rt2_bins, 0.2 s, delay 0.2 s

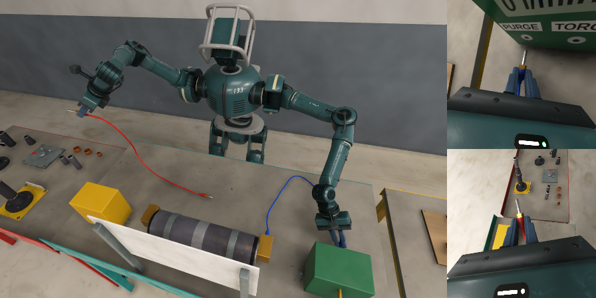R 532 -394 467, 24 -72 -65, -95 -32 1, 14. L 553 565 46, 43 47 -77, 5 -86 -50, 14. Base. Camera 989 319 918, -65 -27 -71, -31 95 -7

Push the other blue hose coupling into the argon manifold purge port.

0 128 128 128 128 128 128 255 128 128 128 128 128 128 255 128 128 128
